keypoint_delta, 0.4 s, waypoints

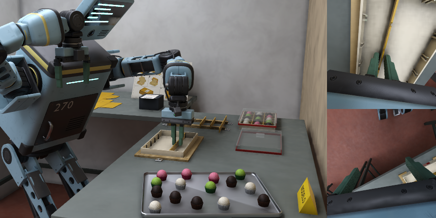R -312 213 1388, 0 100 0, 59 0 81, 110. L 55 436 1418, 0 100 0, -96 0 28, 14. Base. Camera 458, 0 22 98, 100 -1 0

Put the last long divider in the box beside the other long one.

R500500500 L500493500500501500500501500
